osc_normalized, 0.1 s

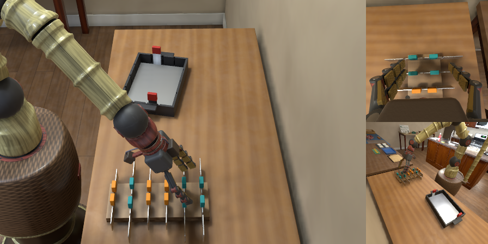R 562 -291 115, 48 -4 -88, -7 -100 0, 105. Camera 499 -1036 1121, 5 70 -72, 100 -8 -1

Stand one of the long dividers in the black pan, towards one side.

[0.051, 0.020, -0.044, 0.000, 0.000, 0.000, -0.59]
